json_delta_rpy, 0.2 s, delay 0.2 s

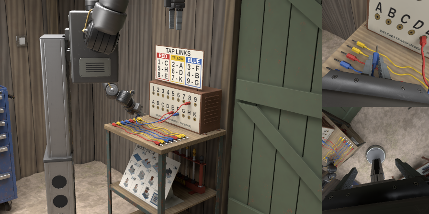R 378 -77 1444, 0 0 -100, 0 -100 0, 110. L 338 607 874, 54 54 -65, 71 -71 0, 17. Base. Camera 1 -1576 1510, 20 94 -26, 98 -21 2

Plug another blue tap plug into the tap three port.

{"left": {"position": {"x": 4.9, "y": -2.3, "z": 42.7}, "rotation": {"roll": -0.1, "pitch": 0.1, "yaw": -3.4}, "grip": 0.00}}
